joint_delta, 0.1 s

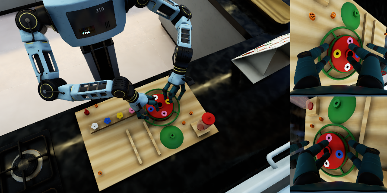R joints 50 12 -62 92 -138 69 -28, 517 94 78, 36 47 -81, 13 -88 -45, 46, tips 19 -31 131, 19 31 131, -19 31 131, -19 -31 131. L joints 12 56 -19 118 -118 64 -43, 498 225 78, 46 -39 -80, 10 -87 48, 46, tips 19 31 131, 19 -31 131, -19 -31 131, -19 31 131. Torso joints 794. Base. Camera 805 -77 880, -41 20 -89, 42 91 1

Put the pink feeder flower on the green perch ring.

R504517509529511518504501t500500500i500500500m500500500r500500500 L513497491512493511499501t500500500i500500500m500500500r500500500 B500500500
